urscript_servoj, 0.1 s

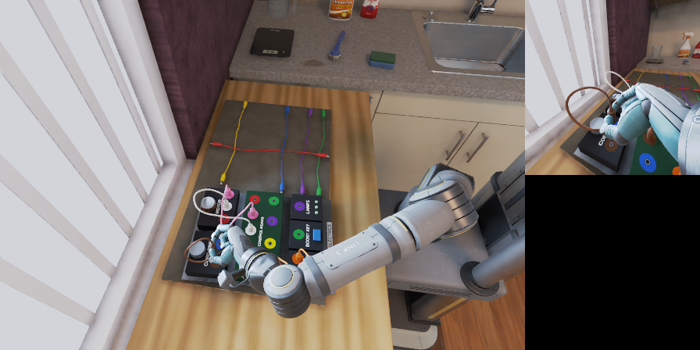R joints -63 46 -37 61 -38 69 149, 595 250 1021, 76 2 -65, 11 -99 9, 2, tips 16 28 90, 15 48 92, 5 38 52. Torso joints 467. Base. Camera 448 507 1623, 9 -61 -79, -99 -14 -1
servoj([-1.0969, 0.8110, -0.6409, 1.0650, -0.6659, 1.2014, 2.6051])
rq_move(248)
set_thumb([0.016, 0.028, 0.090])
set_index([0.015, 0.048, 0.092])
set_middle([0.005, 0.038, 0.052])
set_torso([0.467])
set_base([0.000, 0.000, 0.0000])

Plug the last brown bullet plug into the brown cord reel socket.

servoj([-1.0814, 0.8944, -0.6387, 1.0462, -0.6177, 1.1985, 2.7633])
rq_move(255)
set_thumb([0.016, 0.034, 0.088])
set_index([0.017, 0.042, 0.089])
set_middle([0.006, 0.038, 0.052])
